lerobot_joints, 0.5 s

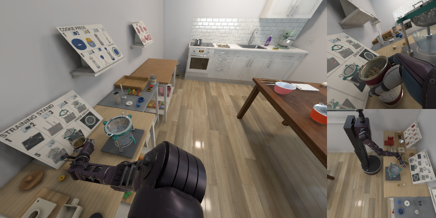R joints 30 8 -9 51 -64 -55 166, 638 -333 873, 90 -24 -37, -26 -97 0, 70, tips 13 -1 105, 17 83 106, 3 80 105, -11 79 102, -23 78 90. Torso joints 742. Base. Head -77 40. Camera 70 -85 1473, 17 -74 -65, -98 -22 0
{"j1.pos": 30.1, "j2.pos": 7.8, "j3.pos": -9.3, "j4.pos": 51.0, "j5.pos": -64.2, "j6.pos": -55.1, "j7.pos": 166.3, "grip.pos": 87, "thumb_x.pos": 12.6, "thumb_y.pos": -1.5, "thumb_z.pos": 105.4, "index_x.pos": 17.5, "index_y.pos": 82.9, "index_z.pos": 106.0, "middle_x.pos": 3.2, "middle_y.pos": 79.9, "middle_z.pos": 105.4, "ring_x.pos": -10.6, "ring_y.pos": 79.1, "ring_z.pos": 102.4, "little_x.pos": -22.6, "little_y.pos": 78.4, "little_z.pos": 90.4, "t1.pos": 742.2, "forward.pos": 0.0, "left.pos": 0.0, "turn_left.pos": 0.0, "pan.pos": -77.3, "tilt.pos": 40.1}

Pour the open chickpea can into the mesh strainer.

{"j1.pos": 25.8, "j2.pos": 9.1, "j3.pos": -6.5, "j4.pos": 66.9, "j5.pos": -56.7, "j6.pos": -57.1, "j7.pos": 151.9, "grip.pos": 69, "thumb_x.pos": 13.8, "thumb_y.pos": 24.6, "thumb_z.pos": 106.3, "index_x.pos": 17.3, "index_y.pos": 70.8, "index_z.pos": 108.0, "middle_x.pos": 3.0, "middle_y.pos": 69.9, "middle_z.pos": 104.5, "ring_x.pos": -10.8, "ring_y.pos": 76.2, "ring_z.pos": 102.5, "little_x.pos": -22.7, "little_y.pos": 76.7, "little_z.pos": 91.3, "t1.pos": 742.3, "forward.pos": 0.1, "left.pos": 0.0, "turn_left.pos": 0.0, "pan.pos": -77.3, "tilt.pos": 40.2}
